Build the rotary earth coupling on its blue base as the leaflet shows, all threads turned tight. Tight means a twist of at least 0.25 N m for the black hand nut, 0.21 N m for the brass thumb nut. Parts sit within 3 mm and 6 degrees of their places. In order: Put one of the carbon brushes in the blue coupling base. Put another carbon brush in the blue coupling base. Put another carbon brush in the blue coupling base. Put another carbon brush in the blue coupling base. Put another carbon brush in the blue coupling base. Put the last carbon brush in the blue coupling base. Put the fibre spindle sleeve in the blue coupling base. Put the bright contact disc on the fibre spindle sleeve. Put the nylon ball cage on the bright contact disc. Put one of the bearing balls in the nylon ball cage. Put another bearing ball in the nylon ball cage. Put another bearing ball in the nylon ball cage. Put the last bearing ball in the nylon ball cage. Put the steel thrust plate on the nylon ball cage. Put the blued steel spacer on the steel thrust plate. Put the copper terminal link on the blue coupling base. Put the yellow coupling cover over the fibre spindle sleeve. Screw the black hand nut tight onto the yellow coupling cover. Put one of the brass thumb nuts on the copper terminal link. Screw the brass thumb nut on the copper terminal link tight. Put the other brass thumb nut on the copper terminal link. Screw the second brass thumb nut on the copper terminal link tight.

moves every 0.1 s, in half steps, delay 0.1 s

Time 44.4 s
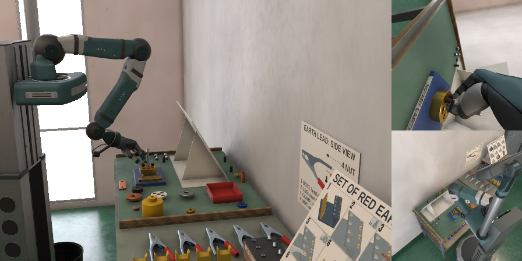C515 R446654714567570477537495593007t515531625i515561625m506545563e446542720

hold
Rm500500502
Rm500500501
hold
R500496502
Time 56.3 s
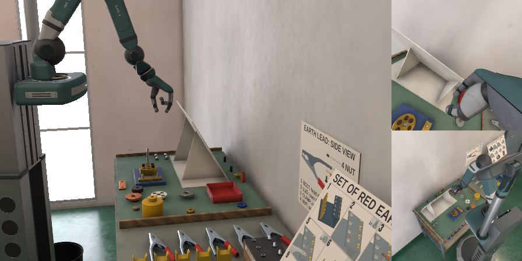C515 R468597702491599505599509507012t515528624i515566625m506543574e410462688

R500460500e500460500
R500456500e500456500
R500464500e504462500
R500480500e504478500
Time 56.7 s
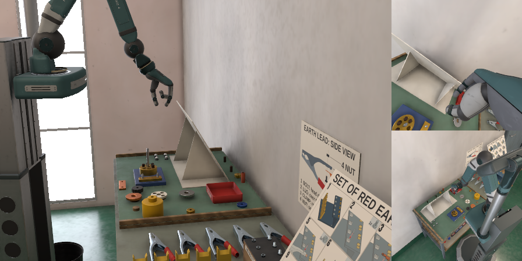C515 R468590702491599505599509507012t515528624i515566625m506543574e409455688

hold
hold
R500498500
hold
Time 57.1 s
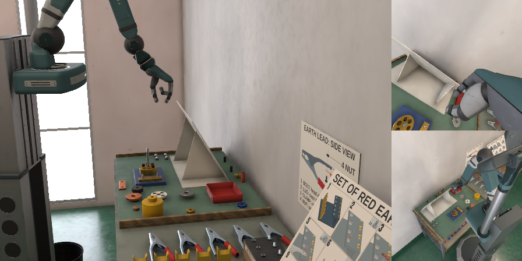C515 R468587702491599505599509507012t515528624i515566625m506543574e410452688

hold
B502500507
B507500522
B513500541
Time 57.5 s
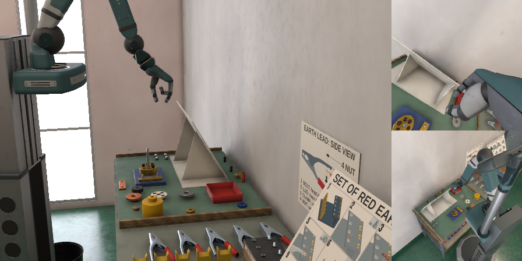C515 R468587702491599505599509507012t515528624i515566625m506543574e410452688

R502500502 B517501554
B519501561
B518501557
R498500500 B515501546
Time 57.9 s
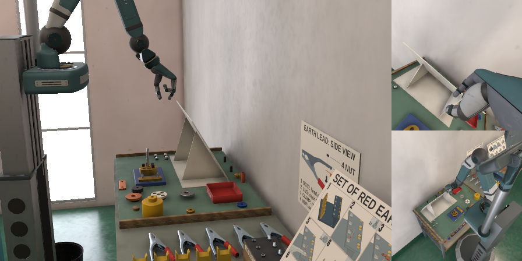C515 R471587719490599504597509521012t515528624i515566625m506543574e415452696

B509500530
hold
R499498498
hold
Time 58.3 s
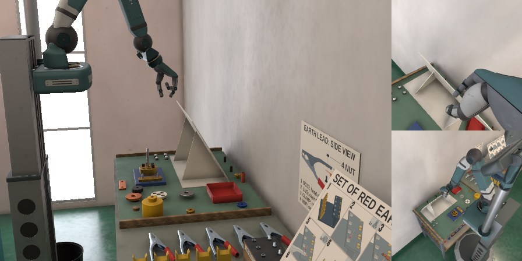C515 R471587730490599503595509531012t515528624i515566625m506543574e418452702

hold
hold
hold
hold
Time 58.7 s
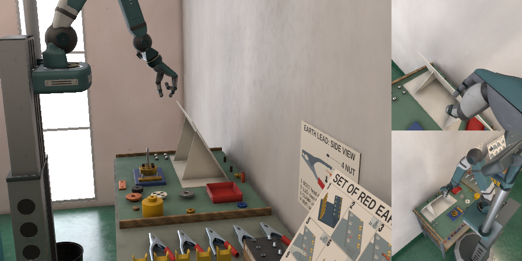C515 R471587729490599503595509530012t515528624i515566625m506543574e417452702

R528510494504510501500
R560520490505520503500
R588522486507524506500
R603520484507526504500
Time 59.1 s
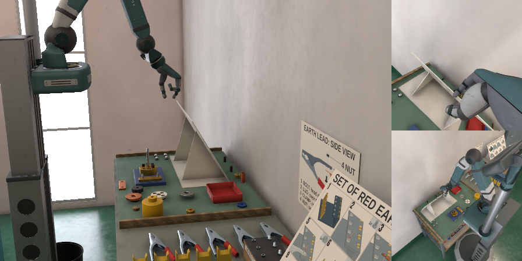C515 R477589728489599506597509524012t515528624i515566625m506543574e422454702

R607522483505524503500
R606530480506522501500
R601540481506520501500
R597552482504518501500
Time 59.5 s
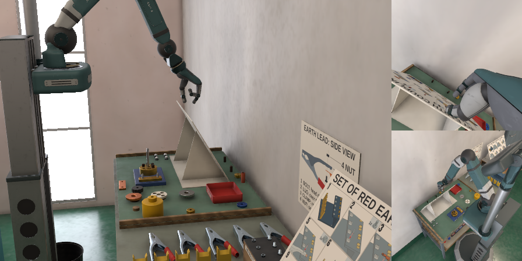C515 R498594725487598512599512507012t515528624i515566625m506543574e434463701

R591562483504516501500
R584570483504514501500
R576578485504512501500
R569586488502510499500
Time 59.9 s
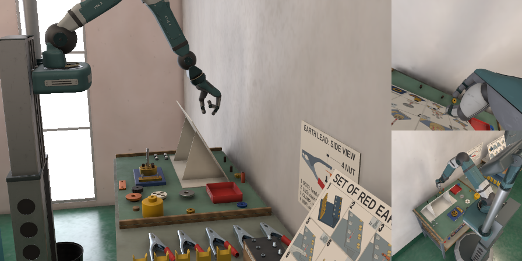C515 R517607722487598517599514496012t515528624i515566625m506543574e448478701

R561592488502510499500
R552598488502508499500
R546602490502506499500
R539604493502506499500
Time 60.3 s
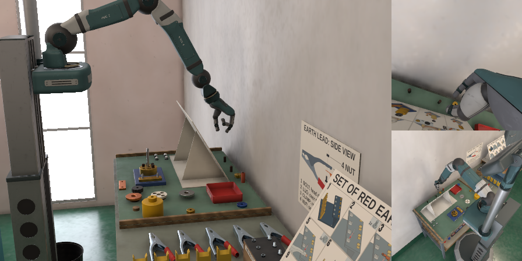C515 R530625720487597519598515489012t515528624i515566625m506543574e459498701

R532604493502506500500
R524600494
R515586496500502498500
R507564498
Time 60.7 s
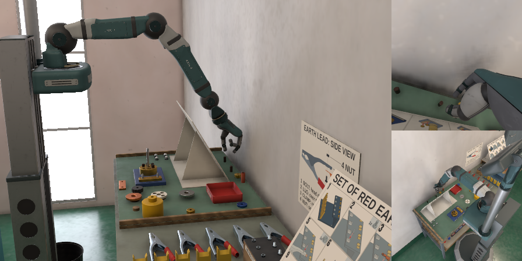C515 R537647719486597521598517486012t515528624i515566625m506543574e464520700

R502536499
hold
hold
hold
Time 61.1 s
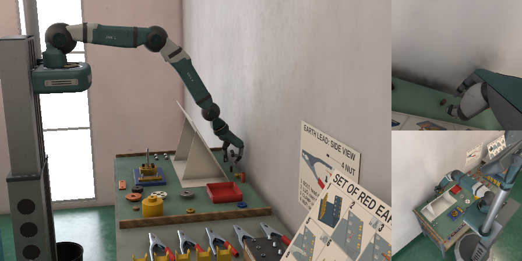C515 R538656719488597521598516486012t515528624i515566625m506543574e464530700

R501514513500498500500
R502528525500496500500
R501538521
R500536508
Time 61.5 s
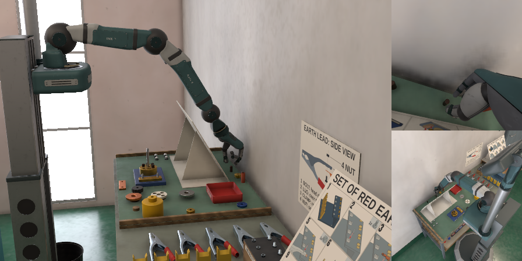C515 R538658721487597521598516487012t515528624i515566625m506543574e464533701

R500522500
hold
R500500500
Rt500506500i500495500
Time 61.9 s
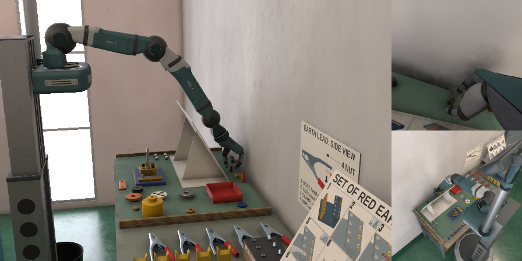C515 R538663722487597521598516487012t515528624i515566625m506543574e463539702

hold
Ri500495500
Rt500505500i500495500
Rt500504500i501495500
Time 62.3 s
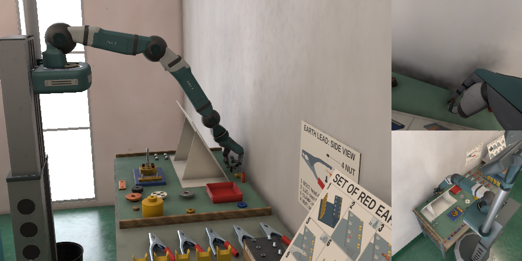C515 R538663722487597521598515487004t515533624i515561625m506543574e463539702

Rt500504500i501495500
Rt500502499i500497499
Rt501506498i501494498m500500498
Rt501508497i501492497m500500497
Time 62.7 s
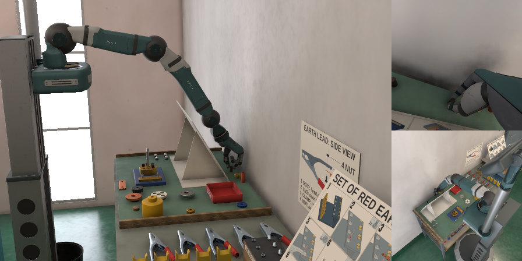C515 R538663722487597521598515487001t515534625i516558626m506543574e463539702

Rt501509497i502492497m500500497
Ri501492497m500500497
Rm500500497
Rm500500497
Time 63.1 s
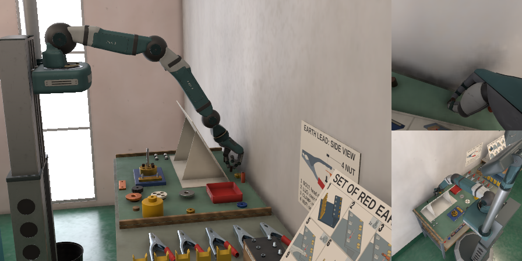C515 R538663722487597521598515487000t515536624i516558625m506544570e463539702

hold
Rm500500497
R500496500
R494476499
R486450497500500498500m500500497
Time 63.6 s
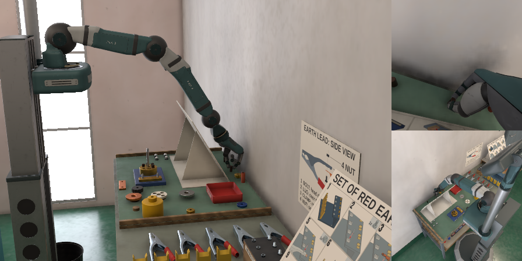C515 R538663722487597521598515487000t515536624i516558625m506544566e463538702

R473426493
R461410491501500496500
R455402489m500501498
R453400489500500498500
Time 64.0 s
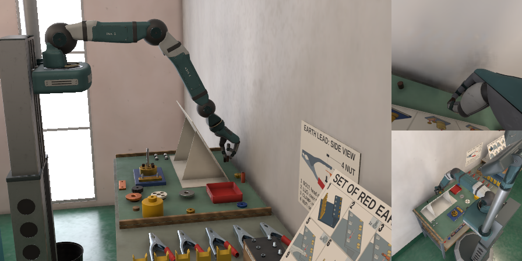C515 R533649721490597521598513487000t515536624i516558625m506544564e464520702

R452398486500500498500
R452400486500500498500
R452400484499500498500
R455400483
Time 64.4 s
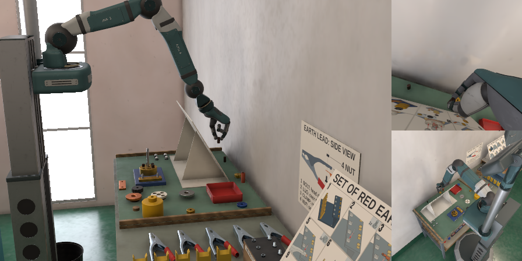C515 R524628718493597522599510487001t515536624i516558625m506545562e459496700

R453400480500500500500
R451400480500502498500
R450402478
R449404473498502500500
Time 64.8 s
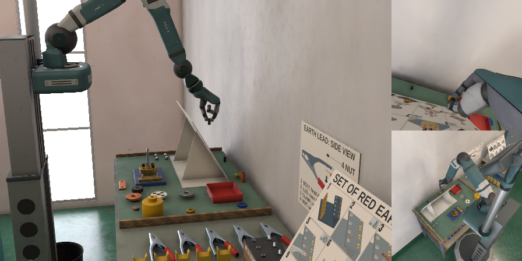C515 R514607714495598522599508486001t515536624i516558625m506545562e448476697

R446408468
R441416465498504501500
R427446460498506501500
R418480457
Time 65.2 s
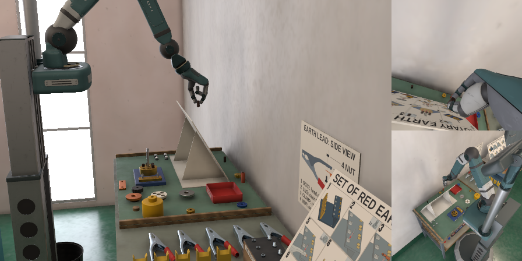C515 R502588708497598521599507484001t515536624i516558625m506545562e432459693

R420526466498504501500
R426564476498502500500
R431586487498498500500
R435590495498496500500
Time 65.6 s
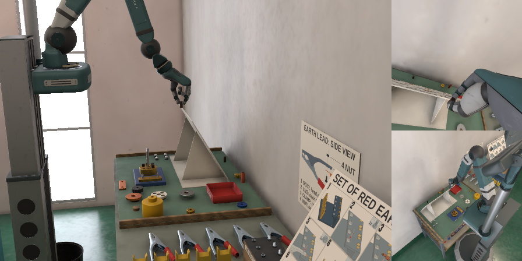C515 R486592702498598520598506482001t515536624i516558625m506545562e428456690

R436592501499496498500
R435592507499496496500
R434590511499494496500
R433590513499492494500
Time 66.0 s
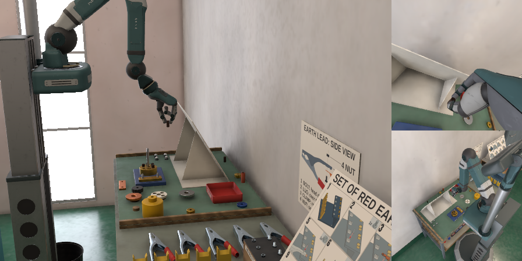C515 R472611702499598519599504485001t515536624i516558625m506545562e444470692

R431586514499492494500
R428584516501490494500
R430582518501488494500
R436578517501488494500
